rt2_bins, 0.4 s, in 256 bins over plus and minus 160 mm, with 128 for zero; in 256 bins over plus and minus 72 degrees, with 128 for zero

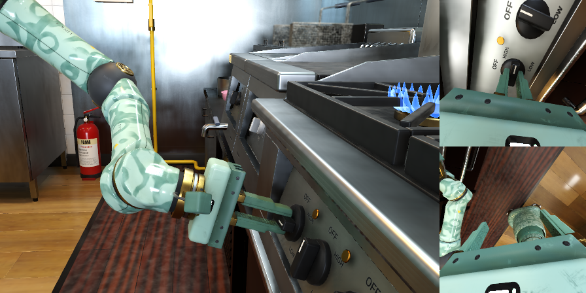R 469 75 975, 0 0 -100, 0 -100 0, 110. L 683 410 743, 68 67 -29, -13 -28 -95, 16. Camera 915 -8 990, -61 74 -29, 77 64 2

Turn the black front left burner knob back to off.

0 128 128 128 128 128 128 0 128 128 128 82 93 154 255
